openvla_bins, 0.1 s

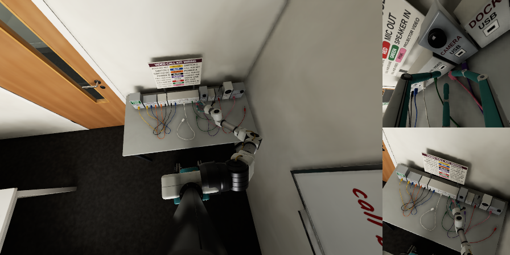R 75 -238 1327, -50 -45 74, 32 70 64, 33, tips 0 -23 199, 20 11 200, -20 11 200. Base. Camera 1203, 0 -36 -93

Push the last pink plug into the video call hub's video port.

131 127 129 126 132 138 34 128 132 127 123 126 127 132 126 127 128 128 128
